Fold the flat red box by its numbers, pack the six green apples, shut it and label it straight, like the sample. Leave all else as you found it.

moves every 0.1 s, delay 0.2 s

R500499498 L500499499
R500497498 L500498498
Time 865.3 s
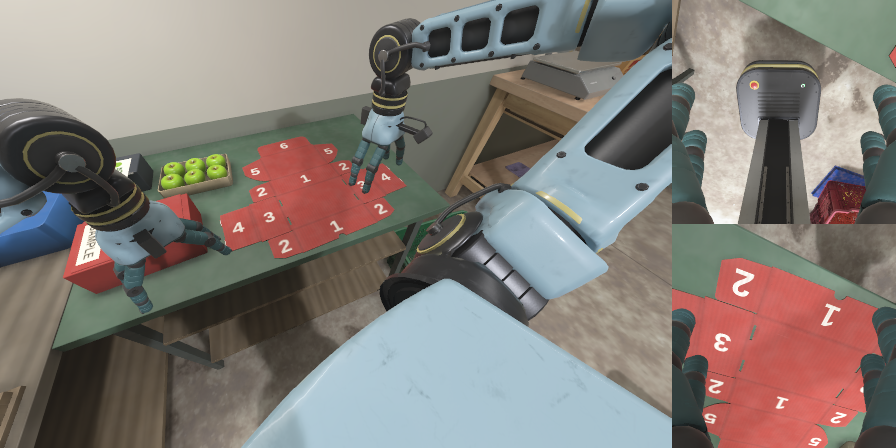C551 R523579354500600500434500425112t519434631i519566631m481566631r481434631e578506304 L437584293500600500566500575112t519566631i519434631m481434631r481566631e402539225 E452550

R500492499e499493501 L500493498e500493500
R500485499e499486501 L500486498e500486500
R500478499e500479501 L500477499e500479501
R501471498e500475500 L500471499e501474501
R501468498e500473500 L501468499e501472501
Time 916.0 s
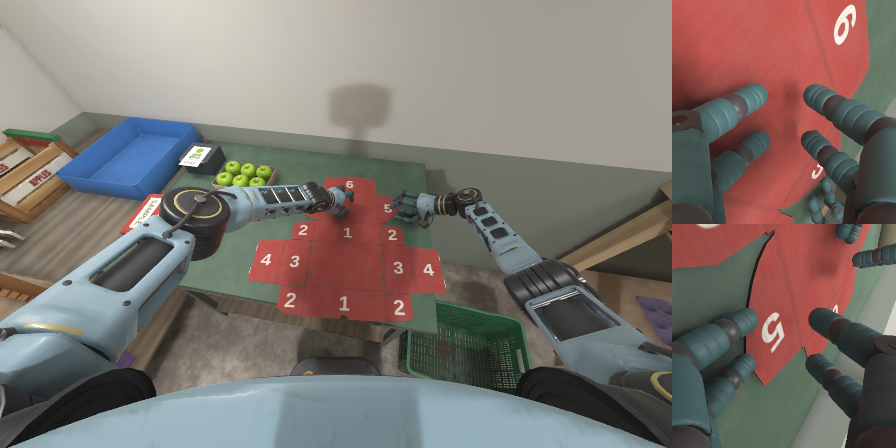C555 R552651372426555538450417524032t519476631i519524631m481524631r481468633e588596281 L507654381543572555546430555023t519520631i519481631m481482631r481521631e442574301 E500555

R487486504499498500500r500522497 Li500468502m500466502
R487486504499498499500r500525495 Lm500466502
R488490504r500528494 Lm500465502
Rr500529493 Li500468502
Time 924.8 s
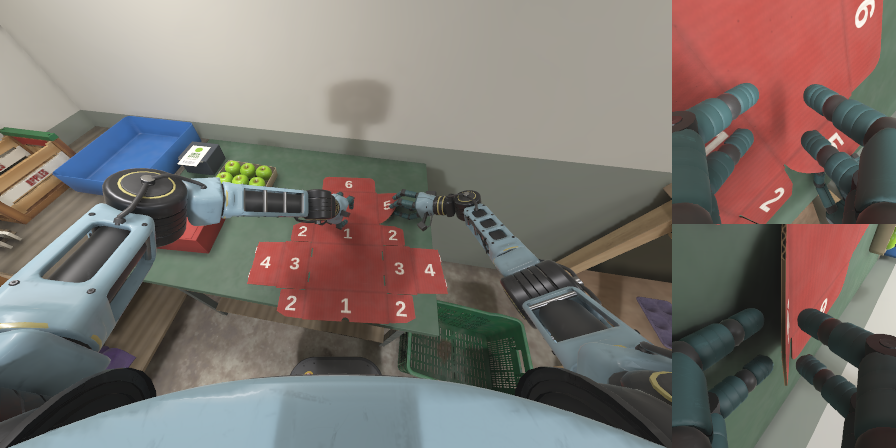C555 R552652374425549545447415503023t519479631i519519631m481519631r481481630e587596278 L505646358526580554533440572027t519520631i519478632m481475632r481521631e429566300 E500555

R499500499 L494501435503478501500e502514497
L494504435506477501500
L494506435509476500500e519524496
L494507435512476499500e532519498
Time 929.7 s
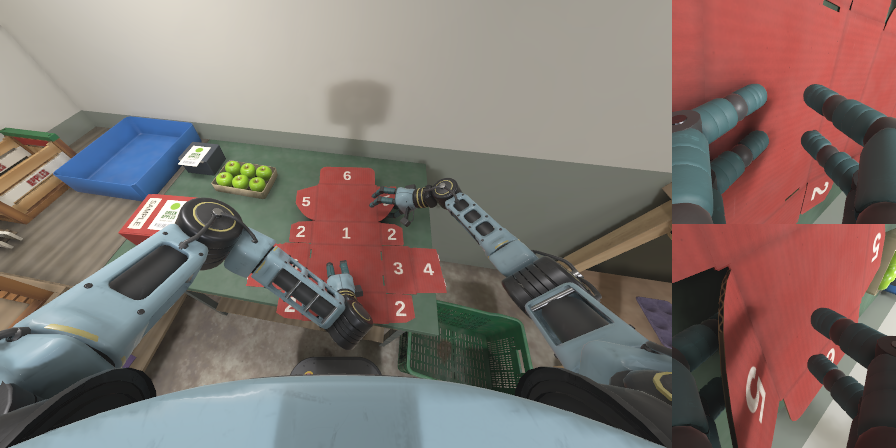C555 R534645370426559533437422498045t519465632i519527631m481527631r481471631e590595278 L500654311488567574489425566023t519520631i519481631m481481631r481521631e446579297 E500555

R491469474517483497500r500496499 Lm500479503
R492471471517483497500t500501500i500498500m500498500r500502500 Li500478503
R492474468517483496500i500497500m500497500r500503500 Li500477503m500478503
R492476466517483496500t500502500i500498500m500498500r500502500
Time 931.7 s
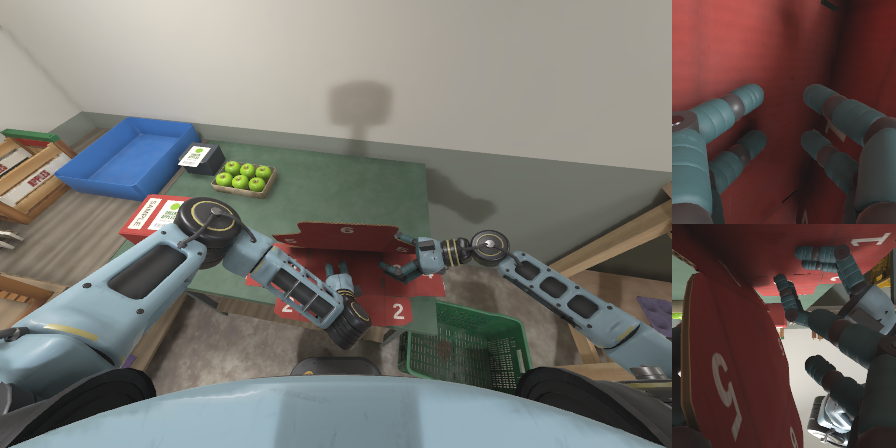C555 R531632310414549511488502401052t519451631i519520628m481520629r481462632e616587240 L499653311488567573490426566025t519520631i519479631m481479631r481521631e445578298 E500555

R491473543472519502500t500497500i500506502m500506502r500497500
R492472556467524503500i500503501m500503501
R497479564466526505500t500498500i500505500m500505500r500499500
R501486565468526505500t500494500i500511500m500511500r500493500
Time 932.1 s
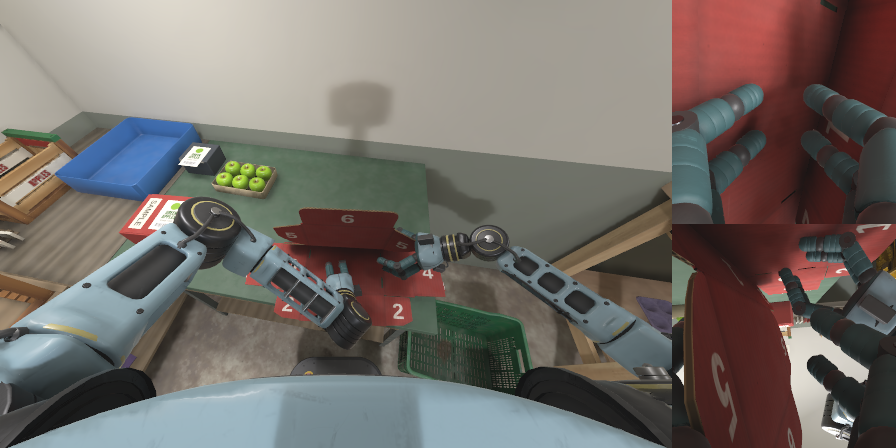C555 R530626319414550514475484405063t519446631i519526630m481526630r481456631e615589248 L499653312488567574490425566026t519520631i519479631m481479631r481521631e445578298 E500555

R503493547477519504500t500493500i500522501m500522501r500492500 Li500478502
R502497526i500520501m500520501r500495500 L499507502500500500500
Rt500497500 Lm500479502
R501499503
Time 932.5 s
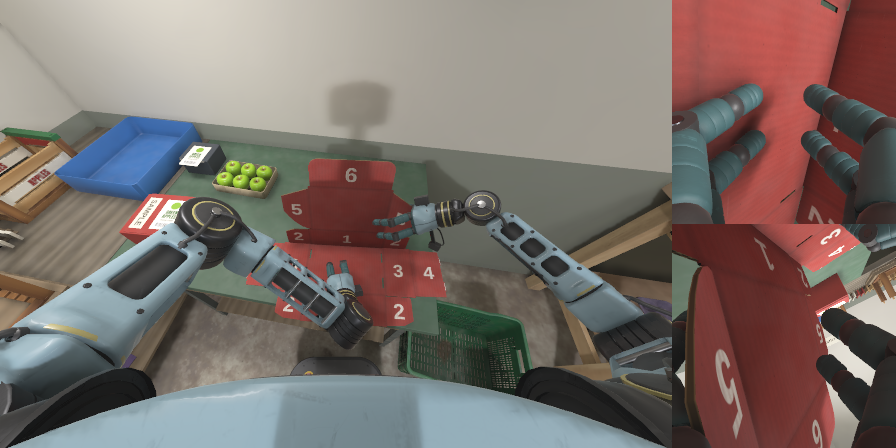C555 R531622337417552519454454424083t519440631i519539631m481539631r481450631e610591258 L500653311488567573489426566026t519520631i519479631m481479631r481521631e446578298 E500555

Rt500501501 Li500479502
Ri500502500m500502500
R501500501499501500500t500500501i500501500m500501500r500501500 Lm500480502
R510502515493507501500t500504501i500495500m500495500r500505500
R523505532486513503500t500509501i500487500m500487500r500512500 Li500480503
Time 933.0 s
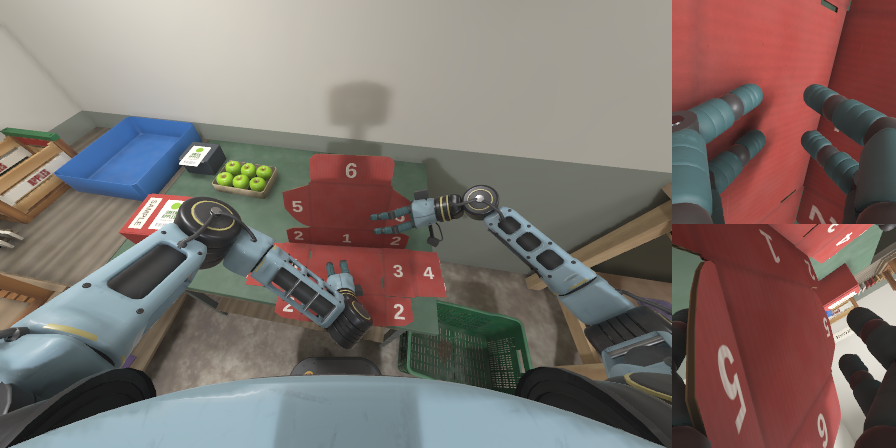C555 R531622338417552520453452426094t519439631i519549631m481549631r481450631e610591259 L500653312488567573489426566026t519520631i519478631m481478631r481521631e446578298 E500555

R540505536485513502500t500514502i500481500m500481500r500518500
R554504528491509500500i500484500m500484500r500516500 Lm500481502
R554497508503497491500t500513500i500486499m500486499r500515499
R547488488516484483500t500504498i500512500m500512500r500489500 Li500481502
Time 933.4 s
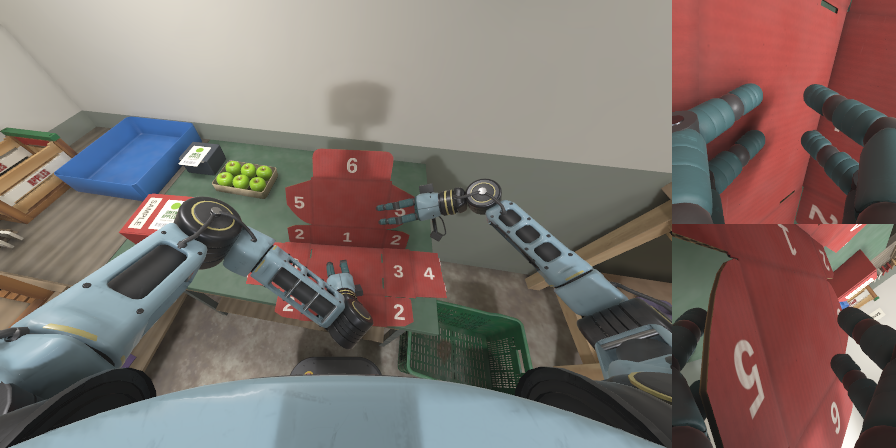C555 R540623347418553522446442439072t519448633i519537632m481537632r481462632e609590263 L500653312488567573489426566026t519520631i519478631m481478631r481521631e446578298 E500555

R534482476524474477500t500501498 Lm500481502
R522482471527469475500t500500499i500513500m500513500r500488500
R509487471527466475500t500499499i500507499m500507499r500493499
R498492473526464475500t500501499i500502499m500502499r500498499 Lm500482502
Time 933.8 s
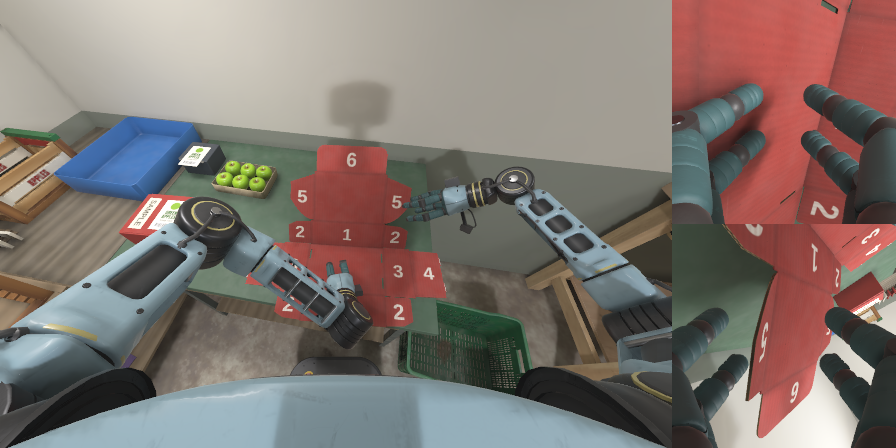C555 R555620344425564519449465421070t519455632i519541632m481541632r481458632e616582259 L500653312488567573489426566025t519520631i519479631m481479631r481521631e446578298 E500555

R485499476524461476500
R474505479522460477500 Li500481503
R462512481519459477500i500499500m500499500r500501500
R454516484518459478500t500501500
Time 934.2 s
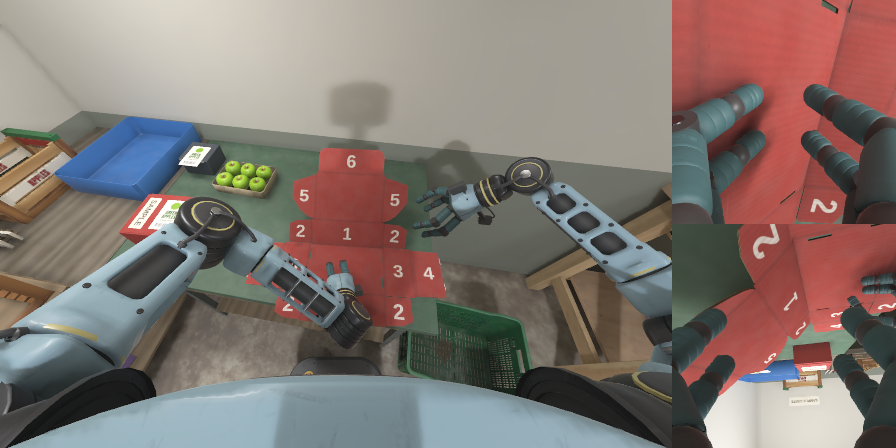C555 R555618335440579512484503401073t519456631i519545631m481545631r481455631e617579259 L500653312488567573489426566025t519520631i519479631m481479631r481521631e446578298 E500555

R450520486517458479500r500502500 Li500482503
R450524488515457479500t500502500i500498500m500498500r500502500
R454528491514456480500t500505500i500494500m500494500r500506500
R459531494512456480500t500502500i500498500m500498500r500502500 Lm500483503
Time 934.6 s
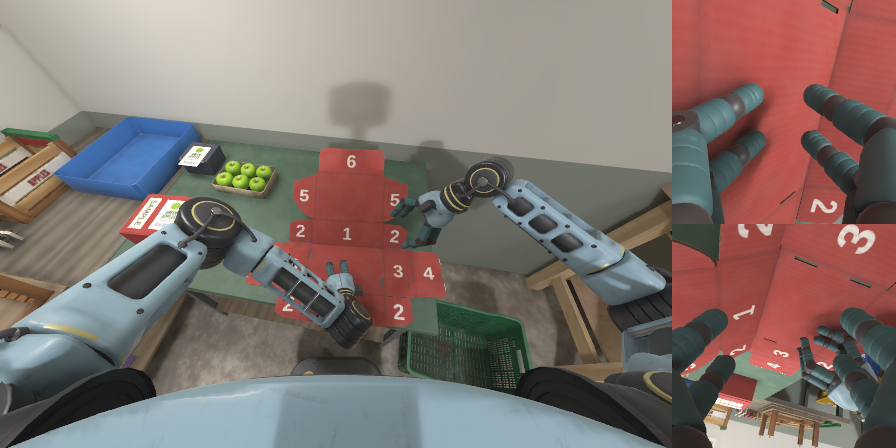C555 R540624329458590505535522409072t519456631i519544631m481544631r481456631e609584269 L500653312488567573489426566025t519520631i519479631m481479631r481521631e446578298 E500555

R466535497510455481500i500499500m500499500
R471538499508455481500
R477540502505455482500 Li500482502
R482541504504457483500
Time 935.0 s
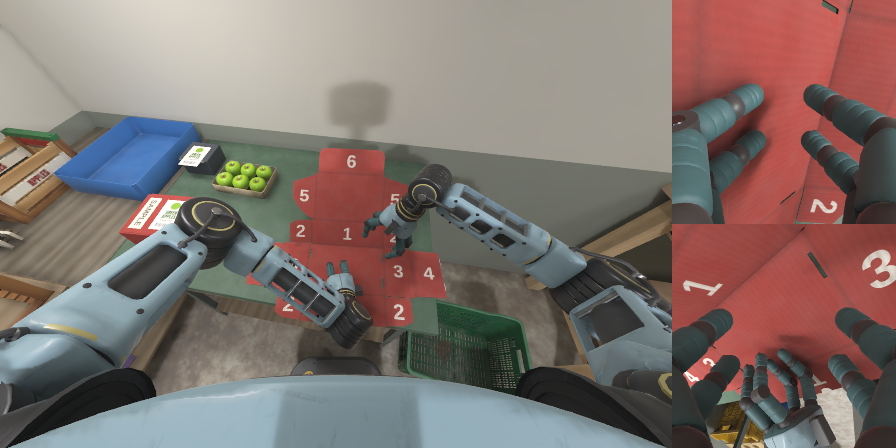C555 R528635327478598501580518443066t519459631i519541631m481541631r481459631e597588280 L500653312488567573489426566025t519520631i519479631m481479631r481521631e446578298 E500555

R488534504502465487500
R493524503501476491500
R497513502501487495500
hold
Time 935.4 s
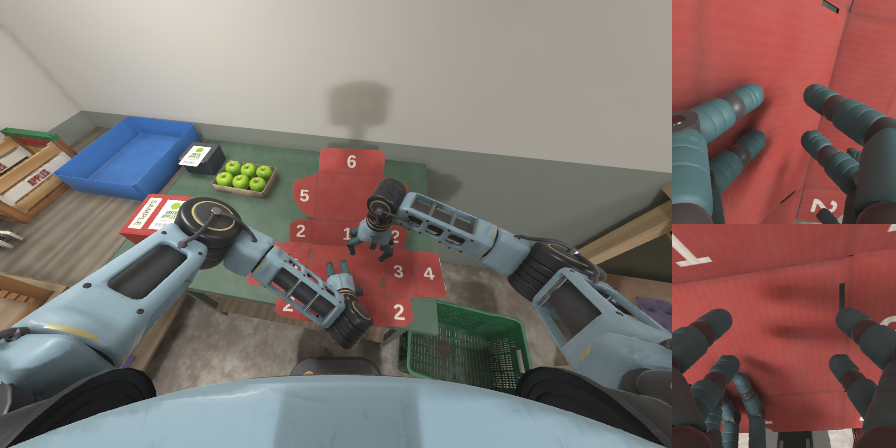C555 R522648328497600499599503487066t519459631i519541631m481542631r481459631e586589286 L500653311488567573489426566025t519520631i519479631m481479631r481521631e446578298 E500555

hold
Lm500483502
R500500500500500500500
hold
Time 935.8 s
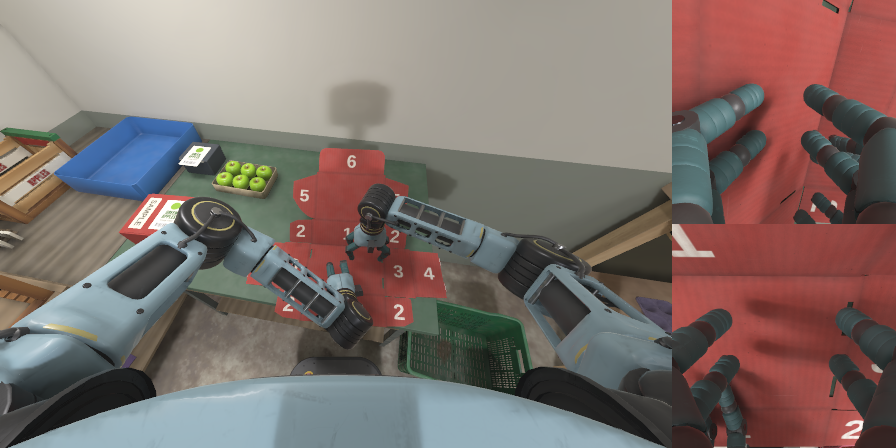C555 R522650328500600500600500495066t519459631i519541631m481542631r481459631e585590287 L500653312488567573489426566025t519520631i519479631m481479631r481521631e446578298 E500555

R499504499 Li500483502
R498513495500501500500
R498521493500502500500 L499501499t500503500i500479502m500480502r500503500
R499522494 L498488494500500500500e503489504
R500517497 L497478486498502500500t500505500i500476501m500477501r500505500e503478508
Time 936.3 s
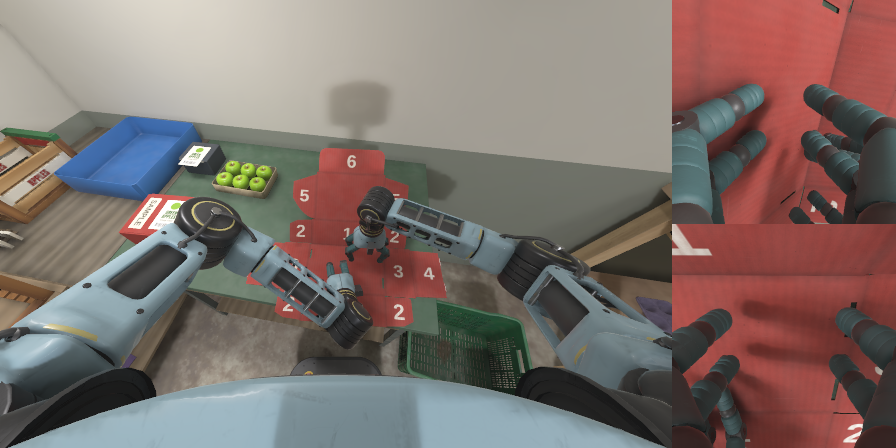C555 R522654327500600499600500494066t519459631i519541631m481542631r481459631e585591286 L500653311488567573489426566026t519521631i519478631m481478631r481521631e446578298 E500555

R500509498 L494476475493504500500t500504500e496476509
Ri500499500 L490482467488506500500t500506500i500492499m500494499r500505500e487481507
R500506498m500499500 L486493462483508500500t500504500i500508499m500508499r500504500
Rt500500501 L484501458479510499500t500505500i500511499m500510499r500506500
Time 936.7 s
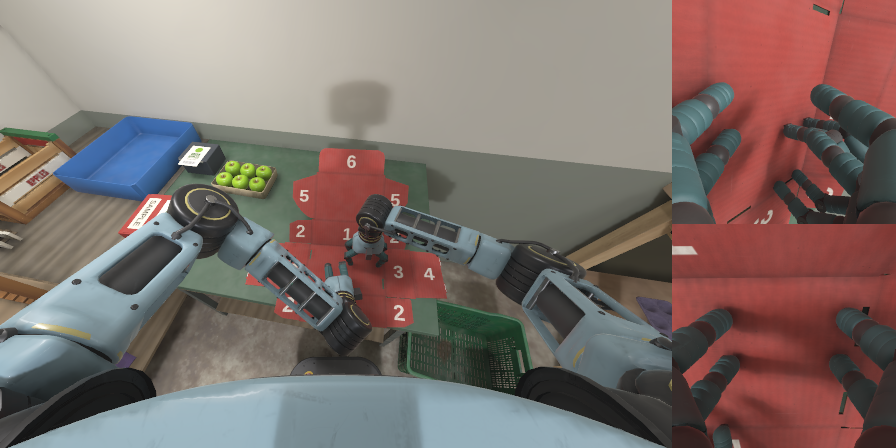C555 R521657326500600500600500493067t519459631i519542631m481542631r481459631e585592285 L499647304491572569491431572053t519526631i519457632m481458632r481526631e445572300 E500555

Rr500500501 L483506456477511499500i500510499m500509499
Ri500499501 L484507457477511499500t500504500i500504499m500503499r500505500
Rm500499501 L486506463480510500500
L489505471485508500500
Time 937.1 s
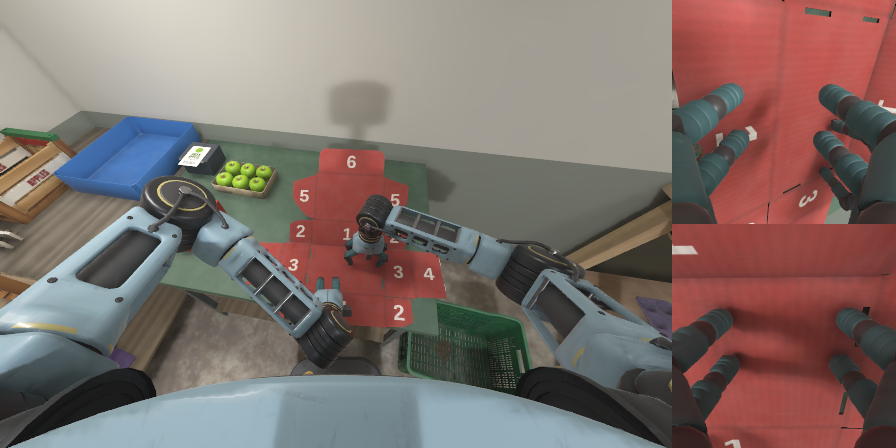C555 R521657326500600500600500493066t519459631i519542631m481542631r481459631e585592285 L494648290499587550500450587048t519531631i519467631m481467631r481531631e436570300 E500555

hold
L497501492
Rt500499500 L499500498498500500500
Ri500498500m500498500
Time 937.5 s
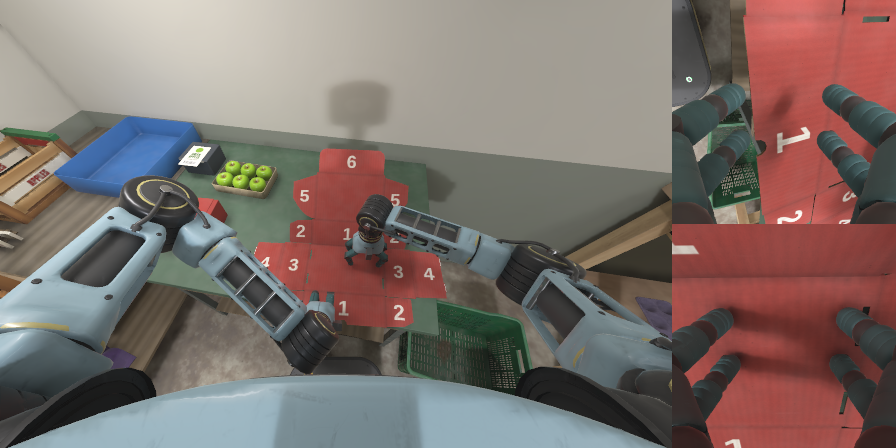C555 R522657326500600500600500493066t519459631i519542631m481542631r481459631e585592285 L491650282503592538507462592049t519533631i519467631m481467631r481533631e431569300 E500555

hold
Rr500499500 L500501500
Rt500499500 L500509500501500500500e505501501
L501519500502500500500e508509499
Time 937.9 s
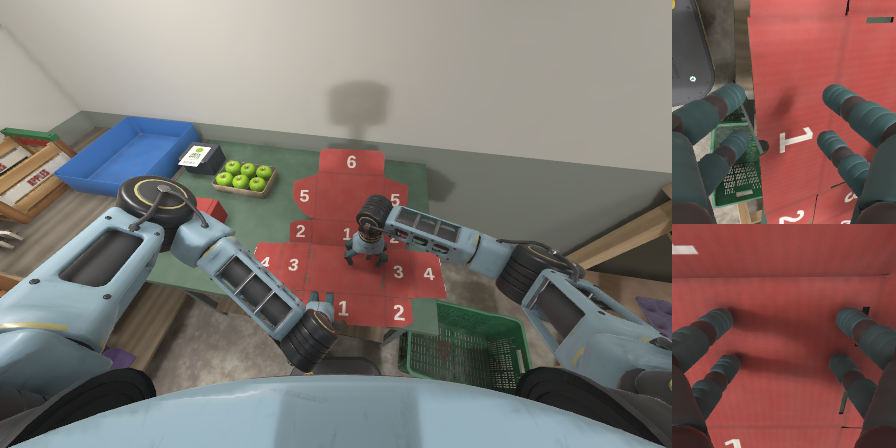C555 R521657326500600500600500493066t519459631i519542631m481542631r481459631e585592285 L491650282502593537506463593049t519533631i519467631m481467631r481533631e431569300 E500555

L502524502503500500500e508514497
L501524503e506513497
Ri500498501 L501517507502500499500
L501509510
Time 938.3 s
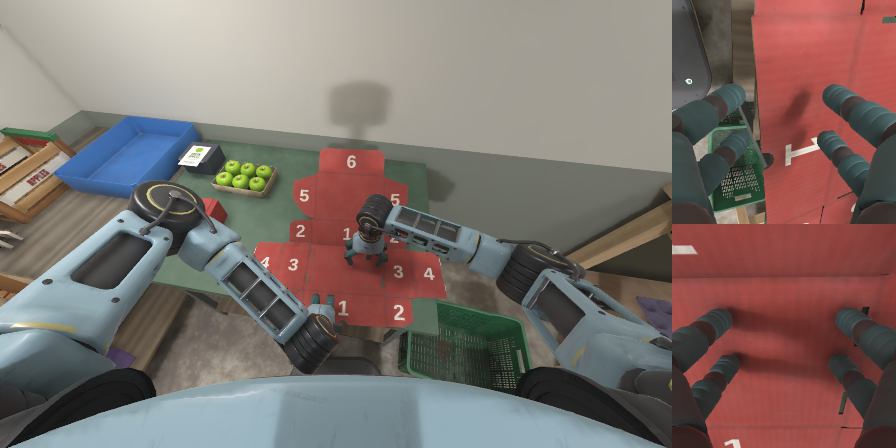C555 R521656326500600500600500493066t519459631i519541631m481541631r481459631e585592285 L492656283502592540506460592049t519533631i519467631m481467631r481533631e433573299 E500555

L501498511
L500487509500500500500
L500478509498500500500
Rm500498501 L500472511495500501500
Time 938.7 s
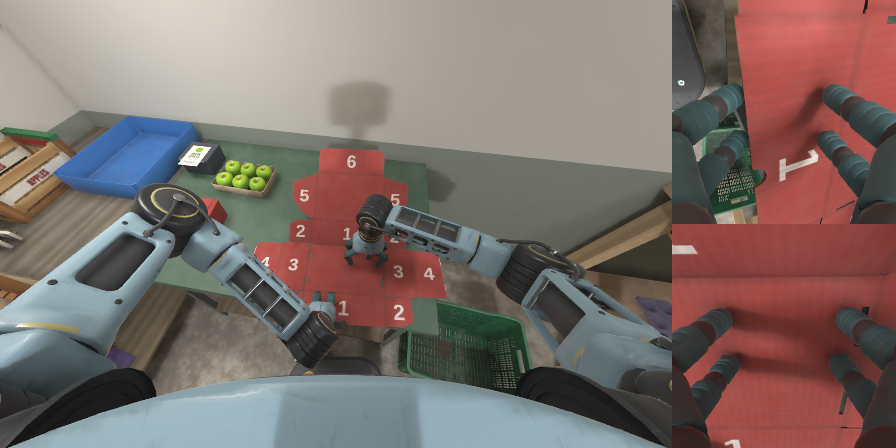C555 R521656326500600500600500493066t519459631i519542631m481541631r481459631e585592285 L492657286503591540506460591050t519533631i519467631m481466631r481533631e433572300 E500555

L501468518493500501500
Rt499499501 L502467524491500501500i500503500m500504500e482469503
Ri500498500 L503468532491500500500i500505500e482469501
Rm500498500r500500501 L504472539493500500500i500506500m500507500e485472500
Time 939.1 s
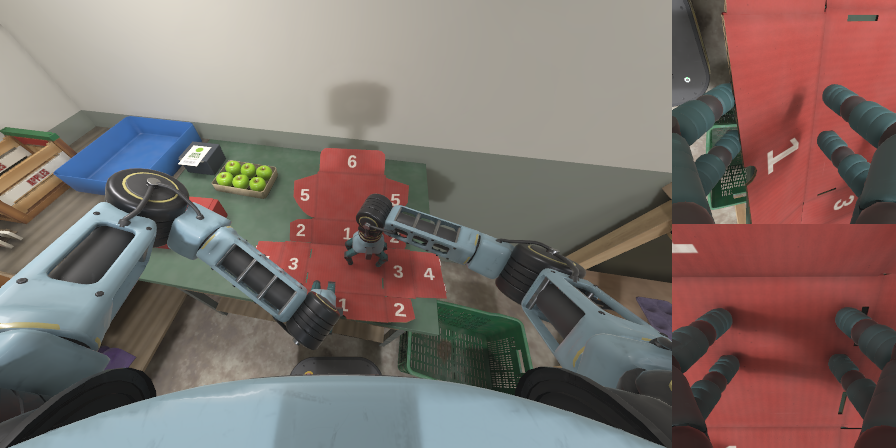C555 R522656326501600500600500493067t519459631i519542631m481541631r481458631e585592285 L492647291502594534507466594054t519533631i519463631m481463631r481533631e428564301 E500555

L504480544495499500500i500507500e489477500
Rr500501500 L504488546i500507500m500508500e494485500
Rt500499500r500500499 L504497545498500500500i500507499m500508499
Rt500504500i500492500m500492500r500507500 L503505542i500507499
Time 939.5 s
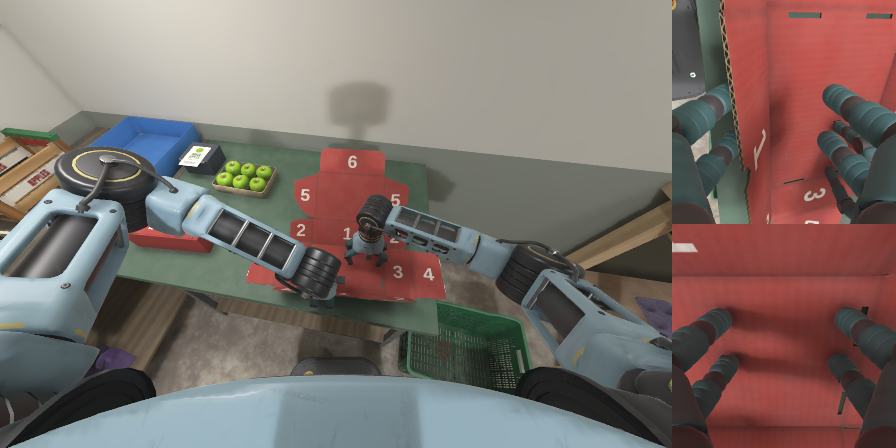C555 R522656327500600500600500493066t518458632i519541631m481541631r481458631e585592285 L493640304501596526506474596052t519533631i519465631m481464631r481533631e424556301 E500555

Rt500509499i500486499m500485499r500514499 L502510534m500506499
Rt500511499i500483498m500483498r500517499 L502511526t500498500i500503500m500504500r500498500
Rt500509499i500489499m500488499r500511499 L500508513t500496499i500506499m500507499r500494499
Rt500502500i500497500m500497500r500504500 L500503501t500494499i500509499m500509499r500491499
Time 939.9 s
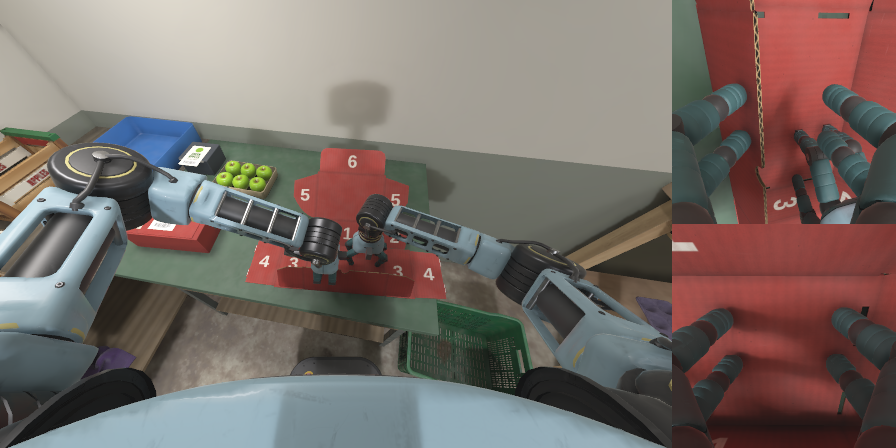C555 R521656326500600500600500493055t519463631i519534631m481534631r481465631e585592285 L494642316501597525507475597048t519532631i519468631m481468631r481533631e424556301 E500555

Rt500498501i500504501m500504501r500500501 L499499492t500494499i500510499m500510499r500491499
Rt500497501i500505501m500507501r500498501 L499498487500499500500t500495500i500509499m500509499r500492499
Rt500496501i500507501m500508501r500496501 L498498486t500495500i500508499m500509499r500494499
Rm500508501 L498498486499500500500t500495500i500508499m500508499r500494499
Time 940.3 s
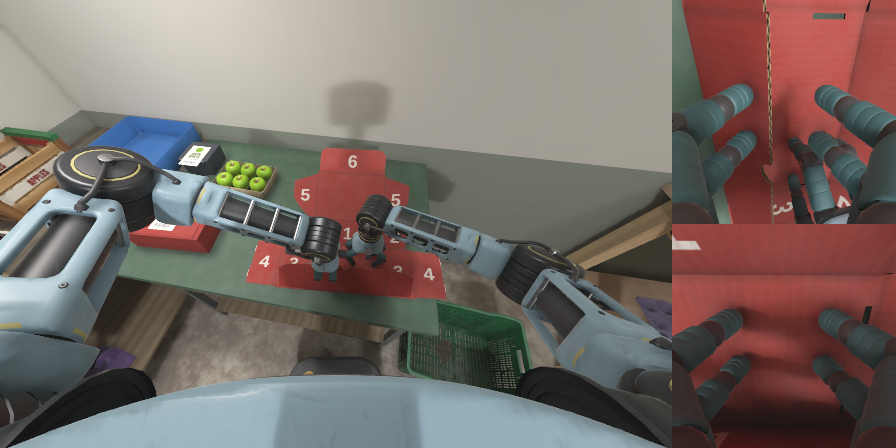C555 R521656326500600500600500493048t519466631i519530630m481530630r481467631e585592285 L494643315502597525507475597036t519526630i519474630m481474630r481524630e424557301 E500555

Rt500495500i500507501m500508501r500495500 L497499487t500495499i500507499m500508499r500495499
Ri500507501 L496500487t500496499i500507499m500507499r500495499
Rr500495500 L495502488t500496499i500506499m500506499r500495499
L494502488t500497500i500505499m500505499
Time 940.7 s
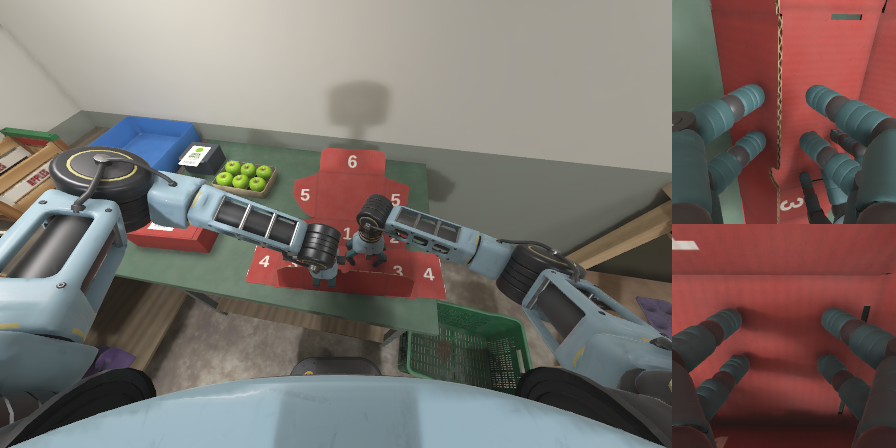C555 R521656326500600500600500493053t519463631i519532631m481532631r481465631e585592285 L493642310502597525506475597023t519520630i519481630m481481630r481518629e423557301 E500555

Rt500497500i500507500m500507500r500496500 L494503488t500497500i500504499m500504499r500497500
L494503488t500497500i500503499m500504499r500497500
L495503489i500503500r500497500
L495503490t500498500i500503500m500503500e498498500
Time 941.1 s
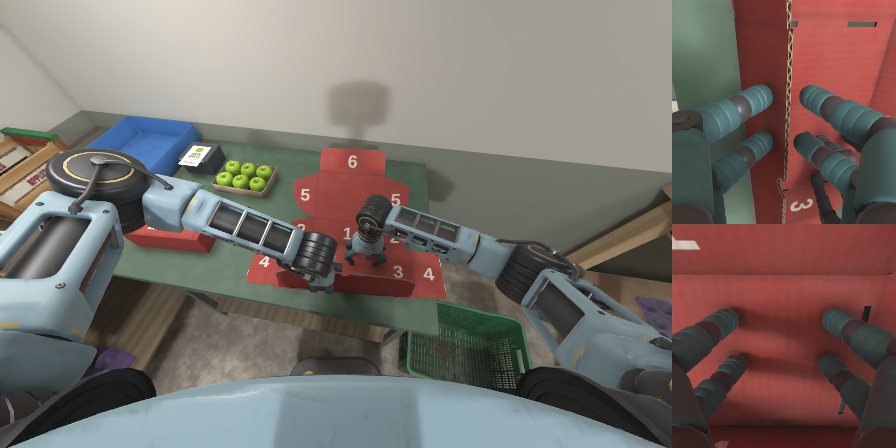C555 R521656326500600500600500493056t519462631i519534630m481535630r481464631e585592285 L491643306502597525507475597015t519517629i519486629m481485629r481514629e421558300 E500555

Rm500504501r500496501 L495503492t500498500i500503500m500503500r500498500
L494504492t500498500i500503500m500503500r500498500
Ri500504501 L495504493499500500500t500497499i500504499m500504499r500497499
L495504493498500500500t500496500i500505499m500505499r500495499
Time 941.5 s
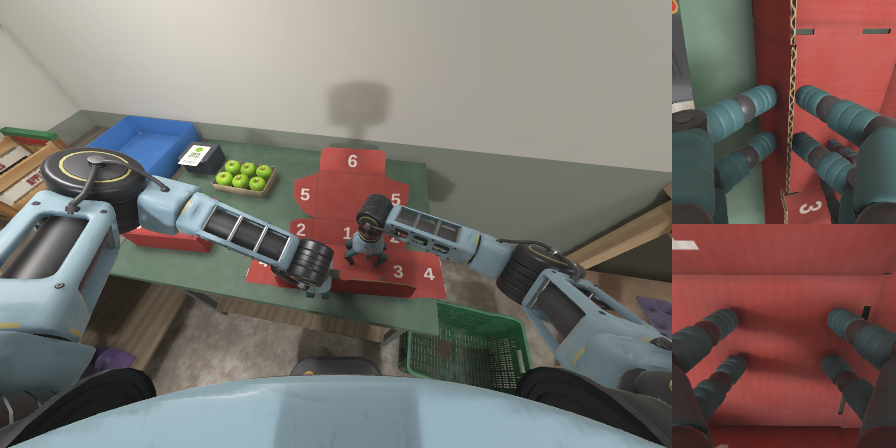C555 R521656326500600500600500493058t519462631i519537630m481536630r481464631e585592285 L489643303502597525507475597010t519514629i519488629m481488629r481512629e421557300 E500555

L497504495496500500500t500496499i500506498m500506498r500494498
L498504497494500500500t500495499i500507498m500507498r500494498
L499503499t500495498i500508497m500508497r500493497
Lt500495498i500508497m500508497r500492497
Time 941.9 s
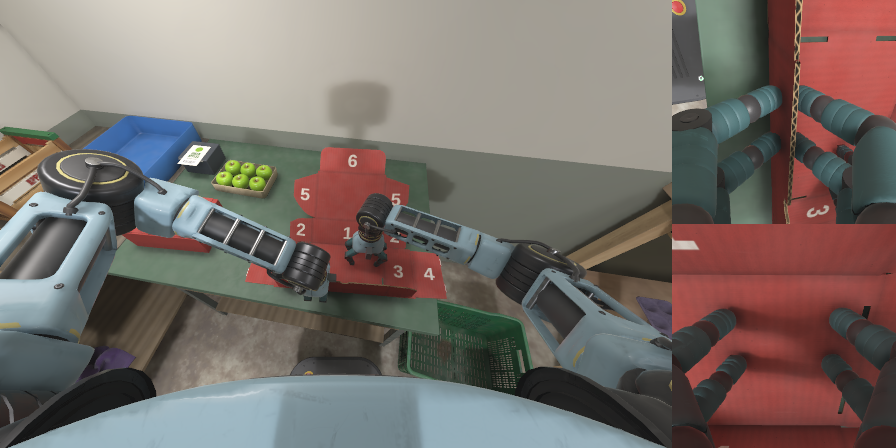C555 R521656326500600500600500493060t519461631i519537631m481536631r481464631e585592285 L488645301502598521506479598001t519510629i519492628m481492628r481508628e419557299 E500555

L499502500t500495498i500508496m500509496r500490496
Lt500494498i500509496m500510496r500489496
L499503500i500510496m500511496r500488495
L499504500t500493497i500512495m500512495r500487494
L499505500500500501500i500513494m500513494r500486493
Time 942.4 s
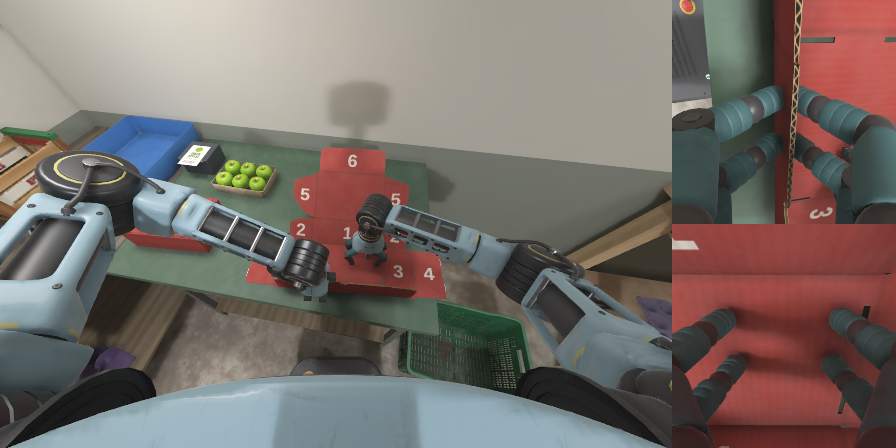C555 R521656326500600500600500493060t519461631i519537631m481536631r481464631e585592285 L488645301502598519506481598000t519508628i519494628m481493628r481508628e419558299 E500555

L499506501t500492497r500485493
L499507501
hold
hold
R503487498500503500500
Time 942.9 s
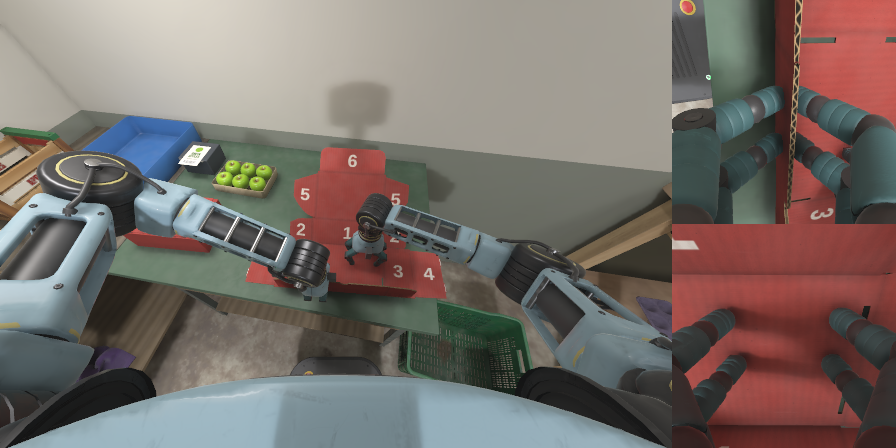C555 R521656327500600500600500493060t519461631i519537631m481536631r481464631e585592285 L488645301502598519507481598000t519508628i519494627m481494628r481507628e419558300 E500555

R507469497500507500500
R521463495500520500500t500498500i500503500m500504500r500497500
R535471491500532500500
R546484487499542500500t500499500
R550491486500546500500
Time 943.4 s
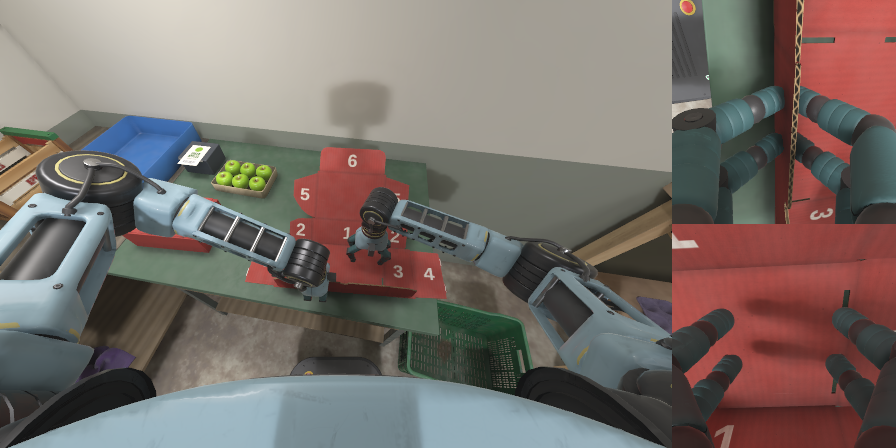C555 R525647325500600500598500480064t519459631i519540631m481540631r481460631e591589283 L488645301502598519507481598000t519508628i519494627m481494628r481508628e419558299 E500555

R547496485500547500500
R543499484502546501500
R537503483504546502500e529495464
R533505483505546502500
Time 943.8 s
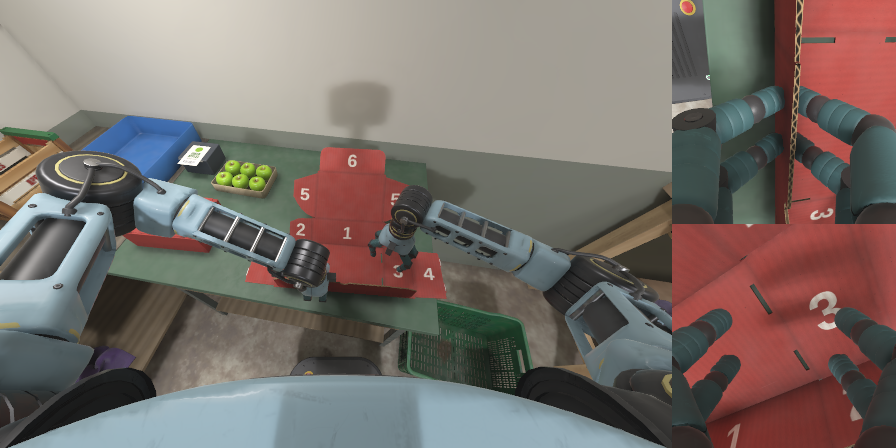C555 R541644320499600501574501433066t519459631i519541631m481541631r481459631e604587273 L488645301502598519507481598000t519508628i519494627m481494628r481508628e419558299 E500555

R529506483506546502500
R528507482506545503500
R529510474507539508500
R526511466508531512500
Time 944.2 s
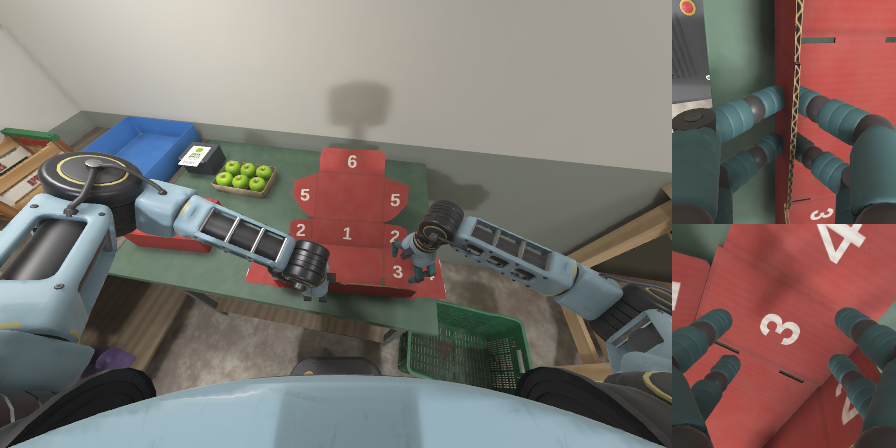C555 R553647315498600508529508405066t519459631i519541631m481541631r481459631e613585261 L488646301501598519507481598000t519508628i519494627m481494628r481508628e419558300 E500555

R508510466509518514500
R489508474509508513500
R479505496508502509500
R478503518507500504500
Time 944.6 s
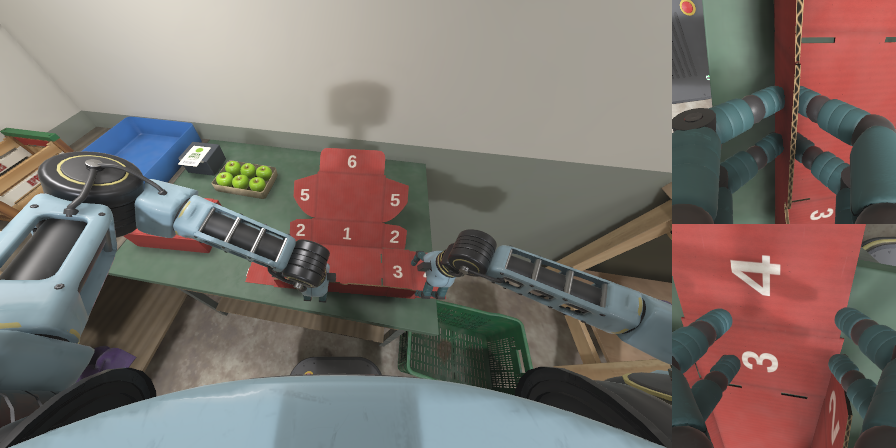C555 R559650305490597520494519402066t519459631i519541631m481541631r481459631e622575248 L488646301501598519507481598000t519508628i519494627m481494628r481508628e419558300 E500555

R478500535508499501500
R474499541509499499500
R465498537507500498500
R455498529502501497500m500498500
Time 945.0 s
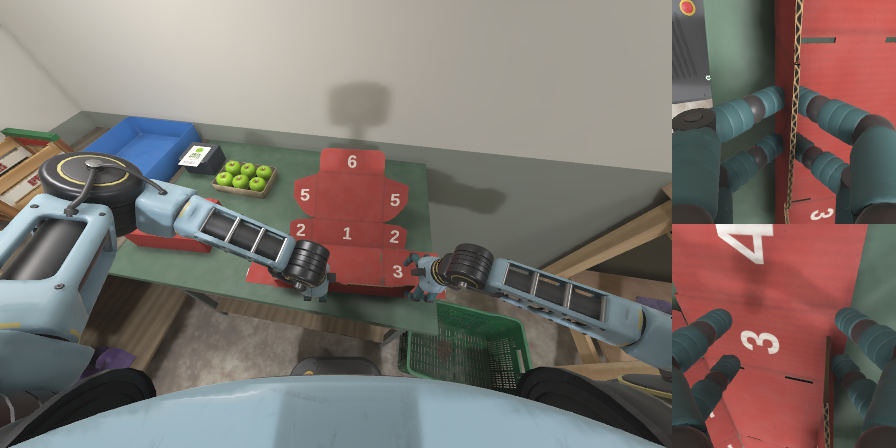C555 R552651311484594529492528404066t519459631i519541631m481543631r481459631e618583251 L488646301501598519507481598000t519508628i519494627m481494628r481508628e419558300 E500555

R449500516492503494500m500498500
R448502504483503491500t500499500i500501500m500499500r500498500
R455503494478502491500
R468502490480501495500t500500501m500499500r500499500
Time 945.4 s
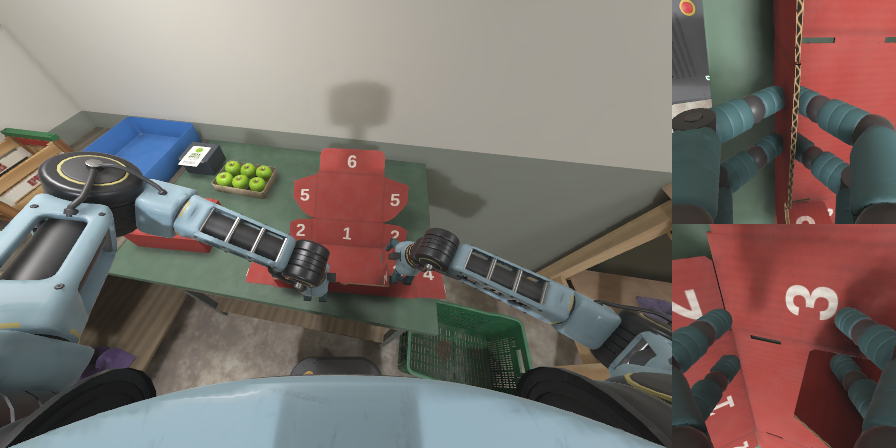C555 R538651320489596528492527404066t519459631i519541631m481542631r481459631e603596263 L488646301501598519507481598000t519508628i519494627m481494628r481508628e419558300 E500555

R496500499492500503500t500501500m500499500
R525499511505499510500t500501500r500501500
R549497512512498510500
R562494505511499506500
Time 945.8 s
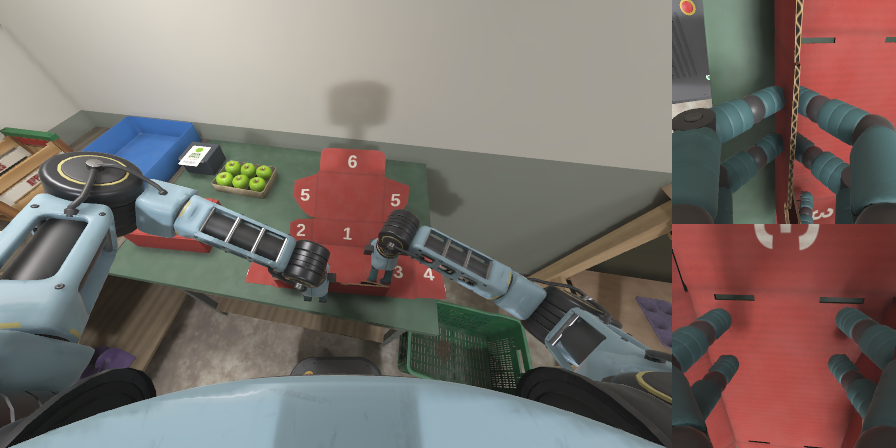C555 R530652318492599510492510401067t519459631i519542631m481541631r481458631e598599266 L488646301502598519507481598000t519508628i519494627m481494628r481508628e420558299 E500555

R567490500501500498500m500501500
R565487502490501492500
R556493515482501490500
R544501529479501491500
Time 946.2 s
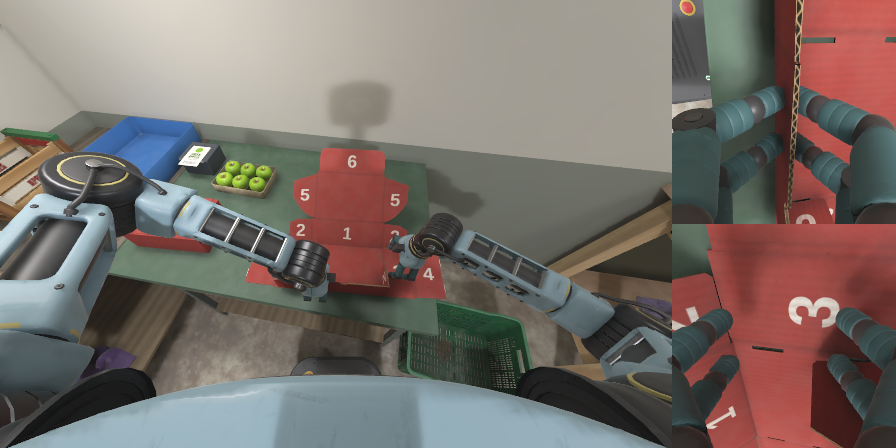C555 R550650321487598518492517402066t519459631i519542631m481541631r481458631e612588258 L488646301501598519507481598000t519508628i519494627m481494628r481508628e419558300 E500555

R526513542481500494500
R508519547485500497500
R485517536491500498500
R469508519496500499500
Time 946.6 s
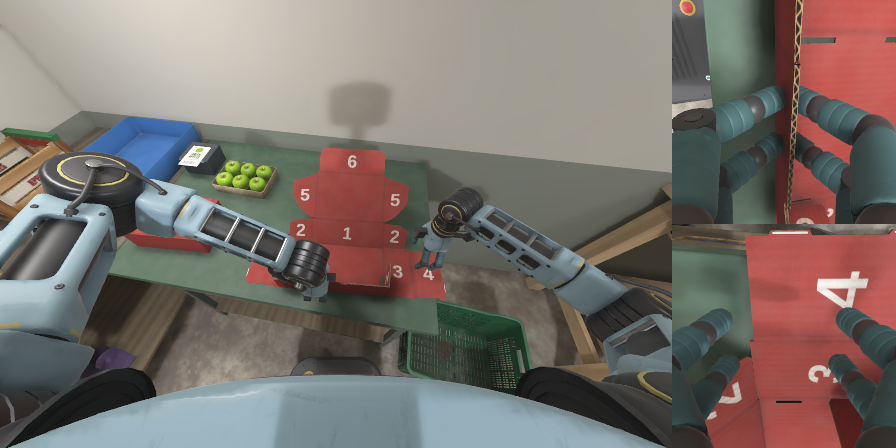C555 R565651330496600496492496400066t519459631i519542631m481541631r481459631e605590270 L488646301501598519507481598000t519508628i519494627m481494628r481507628e419558300 E500555

R469495497
R478485479
R485481466501500503500
R484483460502500507500t500501500i500498500m500498500r500502500
